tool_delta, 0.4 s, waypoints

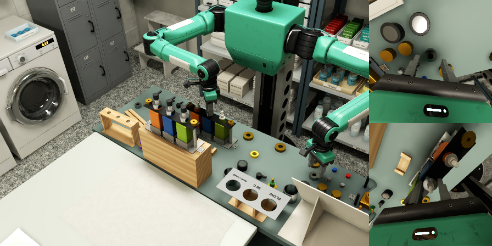R 39 1018 1268, 0 100 0, -15 0 99, 34. L 438 1114 983, 0 100 0, -35 0 94, 52. Base. Camera 1162, -5 65 76, 100 7 0

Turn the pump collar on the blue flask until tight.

R500501489500500501514 L501500519 B500500500
